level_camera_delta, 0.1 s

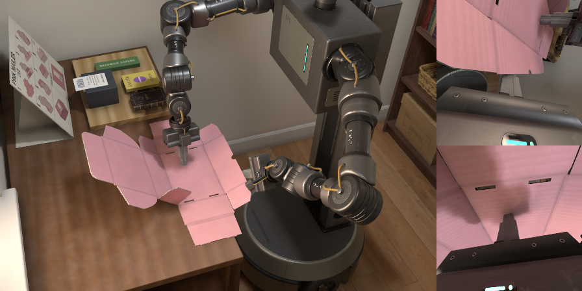R -93 1299 1304, 6 97 -25, 91 5 42, 0. L 102 1297 1247, -55 63 55, -22 -74 63, 0. Base. Camera 2096, 1 69 73, 100 -2 0

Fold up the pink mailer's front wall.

R499509501501500500501 L481472495501500500501 B500500500
